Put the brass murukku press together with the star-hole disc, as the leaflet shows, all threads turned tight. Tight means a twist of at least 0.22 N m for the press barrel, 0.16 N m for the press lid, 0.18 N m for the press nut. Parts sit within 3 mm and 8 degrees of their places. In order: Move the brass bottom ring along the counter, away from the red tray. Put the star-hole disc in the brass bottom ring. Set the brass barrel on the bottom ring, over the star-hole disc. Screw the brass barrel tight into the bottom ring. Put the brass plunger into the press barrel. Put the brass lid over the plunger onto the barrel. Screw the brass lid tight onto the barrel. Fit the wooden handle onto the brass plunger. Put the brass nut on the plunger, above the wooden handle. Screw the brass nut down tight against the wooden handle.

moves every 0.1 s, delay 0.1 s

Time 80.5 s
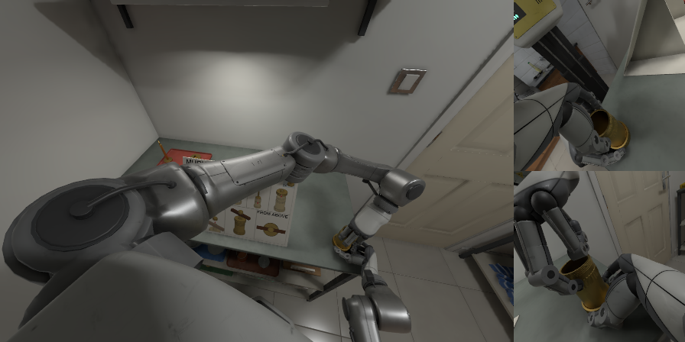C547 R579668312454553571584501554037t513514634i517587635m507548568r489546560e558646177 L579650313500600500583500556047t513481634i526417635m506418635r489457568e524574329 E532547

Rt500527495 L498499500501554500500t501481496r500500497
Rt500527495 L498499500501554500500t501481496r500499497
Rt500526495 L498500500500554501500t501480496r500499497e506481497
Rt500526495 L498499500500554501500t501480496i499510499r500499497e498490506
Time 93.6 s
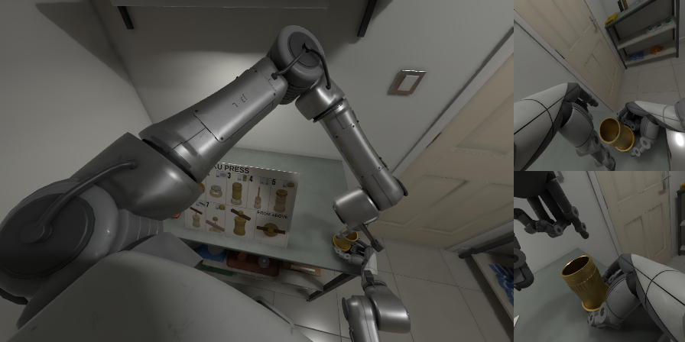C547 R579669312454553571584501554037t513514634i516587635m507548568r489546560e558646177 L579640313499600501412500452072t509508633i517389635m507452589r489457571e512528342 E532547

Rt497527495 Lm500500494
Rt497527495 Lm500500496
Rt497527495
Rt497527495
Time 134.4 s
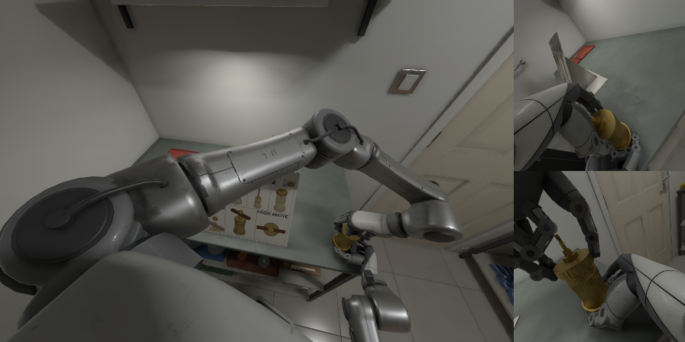C547 R579668312454552571584501554037t513514634i516587635m507548568r489546560e558646178 L579645313501600499582499443054t513484634i525413635m507414635r489453560e531556325 E532547

Rt494526495 L498502501501557500500t500475496
Rt494526495 L498502501501556500500t500475496i499511499
Rt494526495 L498502501501556500500t500475495
Rt494526495 L499502501500557500500t500475495
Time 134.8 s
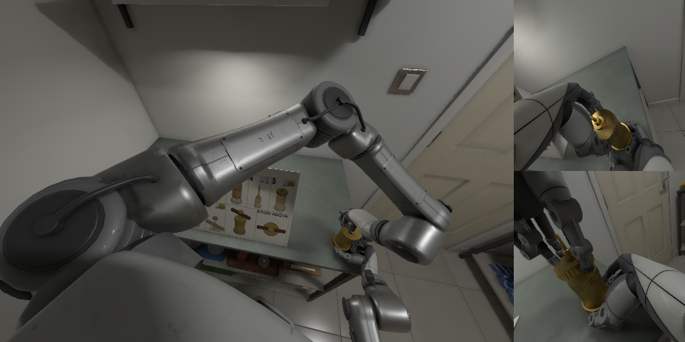C547 R580668312454552571584501554037t513514634i516587635m507548568r489546560e559646178 L579645313501600500514500401055t513485634i525414636m507414635r489453560e528544330 E532547

Rt494526495 L499502501500557500500t500475496
Rt494526495 L498502501500556500500t500475496
Rt494526495i504471494 L499502501500556500500t499475496
Rt494526495 L499502501500556500500t499475496e478481516
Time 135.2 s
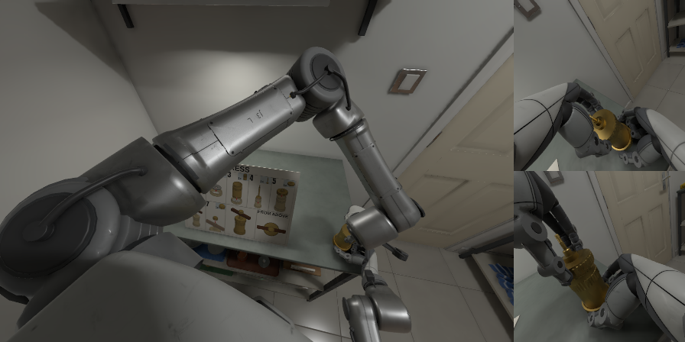C547 R580668312454552571584501554037t513514634i516587635m507548568r489546560e559646178 L579645314500600500437501422054t513485634i525414636m507414635r489453560e520533337 E532547

Rt494526495 L498502501500549500500t499475495m500510498
Rt494526496 L498502501500539500500t499475495
Rt494526496 L498502500500524500500t499475495
Rt494526496 L498501500500510500500t499475496
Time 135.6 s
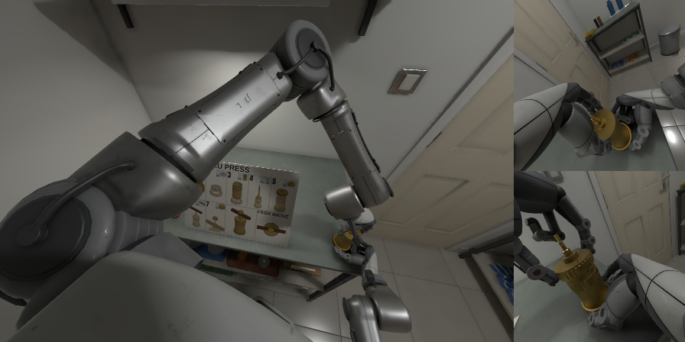C547 R580668312453553571584501554037t513514634i518587635m507548568r489546560e559646178 L579645314500600501402500481054t513485634i526414636m507414635r489453560e514525341 E532547

Rt495526495 Lt499476496
Rt495526495 Lt499476496
Rt495526495 L499499500t499476496
Rt495526495 Lt499476496
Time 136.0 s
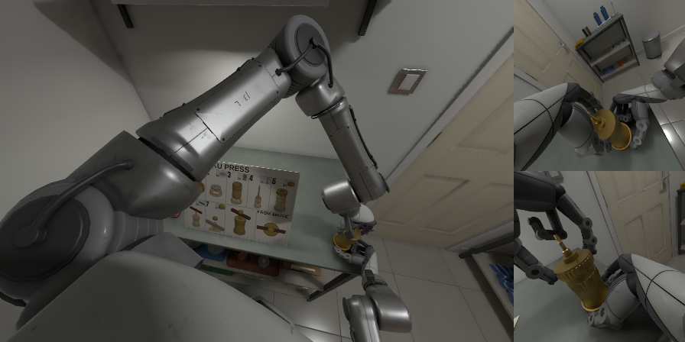C547 R580668312453553571584502554037t513514634i518587635m507548568r489546560e559646177 L579645314500600501401501489054t513484634i526413636m507414635r489453560e513524341 E532547

Rt495526495 Lt499476496
Rt495526495 Lt499476496
Rt495526495 L499499500t499476496
Rt496526495 Lt499476496
Rt496526496i502471494 Lt499476496
Rt496526496 Lt499476496
Rt496526496 Lt499476496
Rt496526495 Lt499476496
Rt496526495 Lt499476496
Rt496526495 Lt499476496
Rt496526495 Lt499476496
Rt496526495 L499500500t499484498i499508500m500507499
Rt496526496 L499502500t500496500i500502500m500502500
Rt497526496 L499503500500499500500t500501500i500499500m500499500
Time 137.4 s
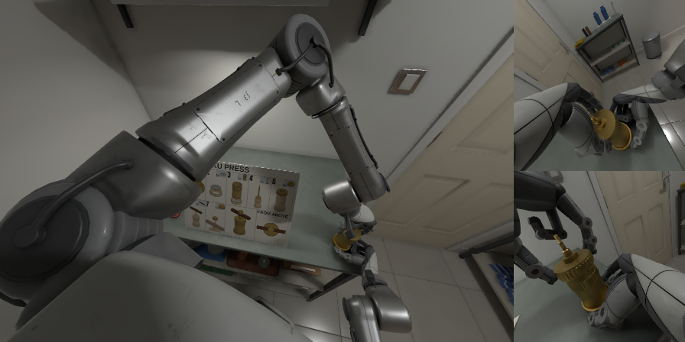C547 R580668312453553571584501554037t513515634i518588635m507548568r489546560e559646177 L579645314500600501401501489056t513485634i526413636m507414635r489453560e513524341 E532547

Rt497526496 L498502500500498500500
Rt497526495 L498500499499494500500i500499500m500499500
Rt497526495 L499499498499485500500t500501500i500499500m500499500
Rt497526495 L499499498500474499500t499503500i500496500m500496500
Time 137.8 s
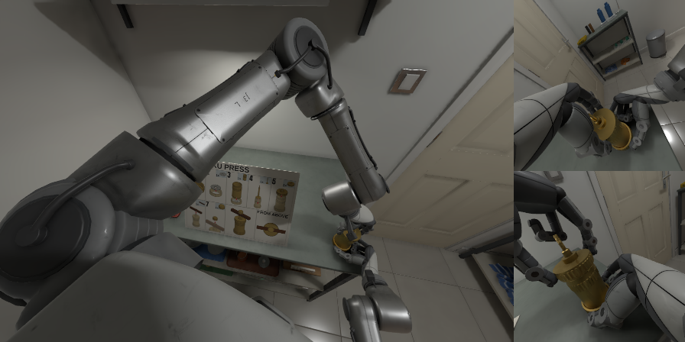C547 R579668312453553571584501554037t513514634i518587635m507548568r489546560e559646177 L579646314500600500402500482059t512487634i526411636m507412635r489453560e513525341 E532547

Rt497526496 L499498498500460500500t499506500i500495500m500495500r500502504e511517495
Rt497526496 L499498499500450500500t499504500i500497500r500503507
Rt497526496 L500499498500446500500t500502500r500503507
Rt497526495 L500500499500445500500r500501506
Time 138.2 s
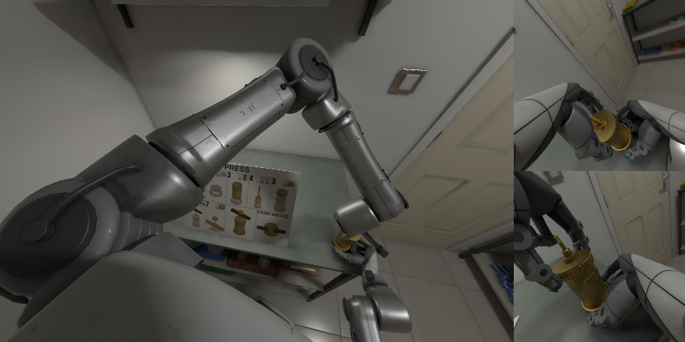C547 R580668312453553571584501554037t513515634i518587635m507548568r489546560e559646177 L579645314501600500429500429068t512492634i526407636m507407635r489456566e516532340 E532547

Rt498526495 L499500499500445500500r500500504
Rt498526495 L499500499501445501500t500499500
Rt498526496 L499500499500445501500
Rt498526496 L499499498500445500500r500500501
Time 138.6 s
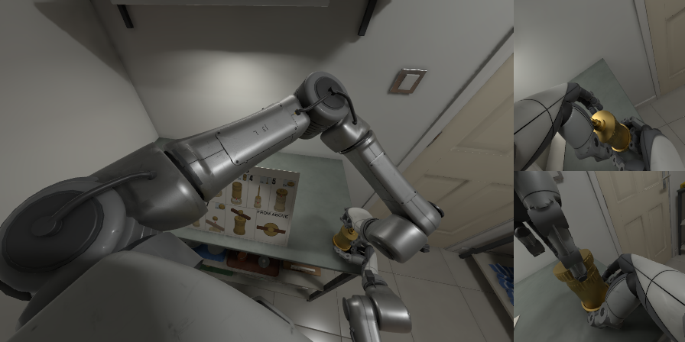C547 R579668312453553571584501554037t513515634i518587635m507548568r489546560e559646177 L579645313501600500502500400068t512491634i526407636m507407635r489456571e525543333 E532547

Rt498526496 L499499499500446500500
Rt498526495 L499500499500446500500
Rt498526495 L499500500499446500500
Rt498526495 L499500500499446500500
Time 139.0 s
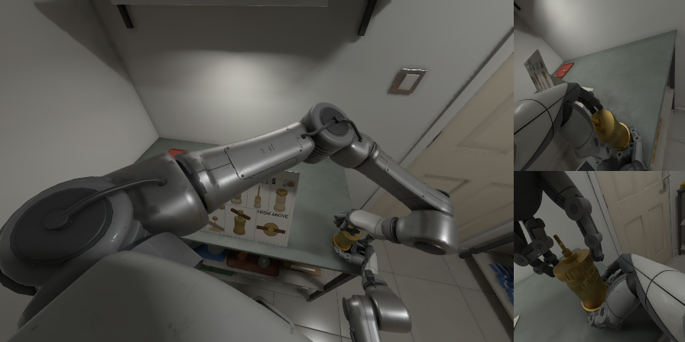C547 R579668312453553571584501554037t513514634i518587635m507548568r489546560e559646178 L579645313501600500574500432068t512491634i526407636m507407635r489456571e529555327 E532547

Rt498526496i501472494 L499500500500446500500
Rt499526496 L499500500500446500500
Rt499526495 L499500500499446499500
Rt499526495 L498500501499446499500
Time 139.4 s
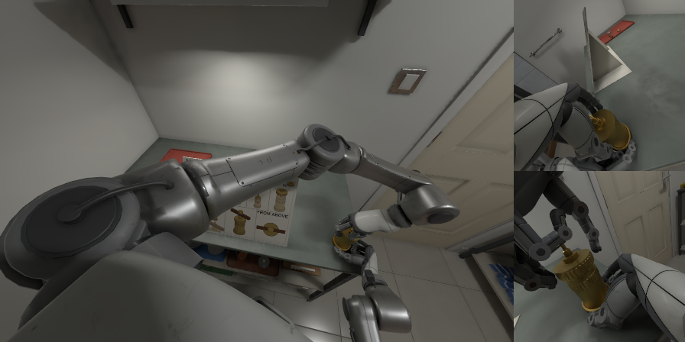C547 R579668312453553571584501554037t513514634i516587635m507548568r489546560e559646177 L579645313500600500600500506068t512491634i526407636m507407635r489456571e529566325 E532547

R499502499t499526495 L498500501500446500500
Rt499526495 L498500501500449500500
Rt498526495 L498499501499457499500
Rt498526495 L498499501499468499500
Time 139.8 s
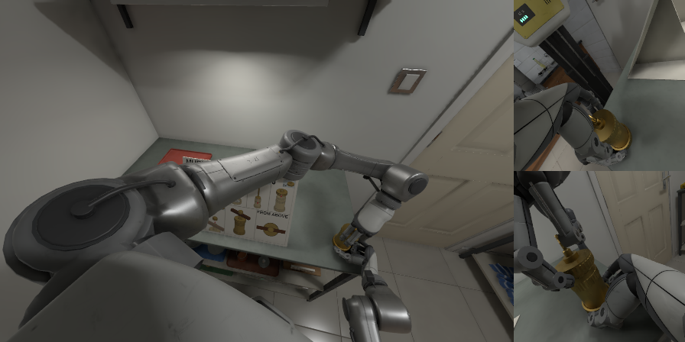C547 R579668312453552571584501554037t513514634i516587635m507548568r489546560e559646177 L579645313500600500563500578068t512491634i526407636m507407635r489456571e517576335 E532547

Rt498526495 L499499500500483499500
Rt498526495
Rt498526496
Rt498526496 L499499499500500499500
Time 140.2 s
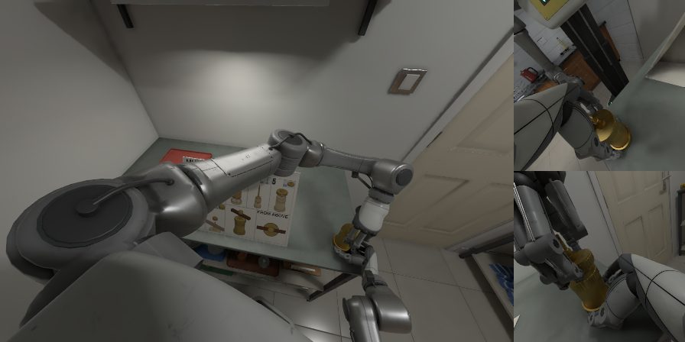C547 R579668312453552571584501554037t513514634i516587635m507548568r489546560e559646177 L579645313500600500550500587068t512491634i526407636m507407635r489456571e514577338 E532547

Rt498526495
Rt498526495
Rt498526495
Rt498526495
Rt498526495 L497500501
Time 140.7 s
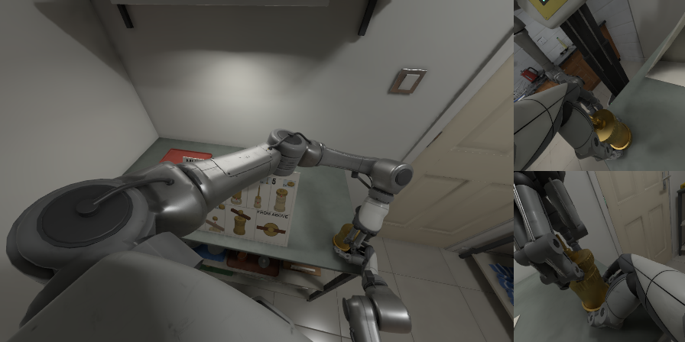C547 R579668312453552571584501554037t513514634i516587635m507548568r489546560e559646177 L579645313501600500550499587068t512491634i526407636m507407635r489456571e514577338 E532547

Rt498526495
Rt498526496 L497500500
Rt498526496
Rt498526495i503471494
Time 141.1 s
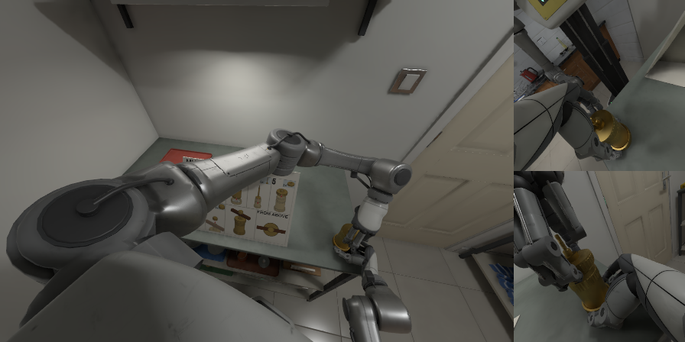C547 R579668312453552571584501554037t513514634i516587635m507548568r489546560e559646177 L578645314501600500550499587068t512491634i526407636m507407635r489456571e513577338 E532547

Rt498526495 Li500499500
Rt498526495 Lt501497500i500503500m500504500
Rt498526495 L499499500500501500500t501496500m500505500
Rt498526495 L499499500500502500500t501496500i500504500m500505500
Rt498526495 L499499499500502500500t501496500i500504500m500501500
Rt498526496 L499500499500503500500t501496500i500504500
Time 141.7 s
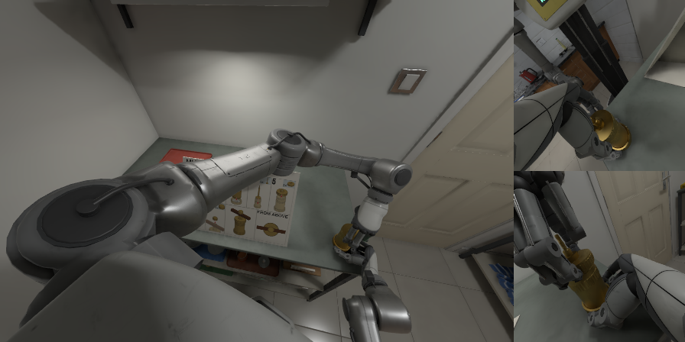C547 R579668312453552571584501554037t513514634i516587635m507548568r489546560e559646177 L578645314501600500551499586061t512487634i526410636m507411635r489456571e514577338 E532547

Rt498526496 L499500500500505500500t500501500i500505500
Rt498526495 L499499500500513500500t499500500i500501500
Rt498526495 L499499499500524500500t500492499i499503499m500505499r500500499
Rt498526495 L499499499501537500500t501483498i499507499m500508498r500500497
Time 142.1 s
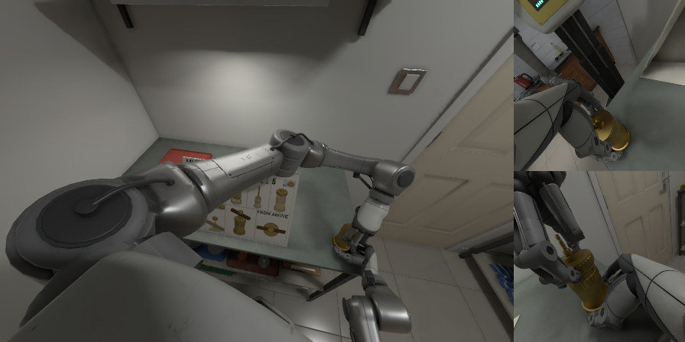C547 R580668312453553571584501554037t513514634i516587635m507548568r489546560e559646177 L579646314500600500559500580059t512487634i526413636m507411636r489456571e516576336 E532547

Rt497526495 L499500499501547500500t501479497i499510499m499510498
Rt497526495 L499499499501552500500t501480497r500500497
Rt497526495 L498499498501554500500t501479497i499511499m500510499r500500497
Rt497526495 L498499499501555500500t501479497r500500497
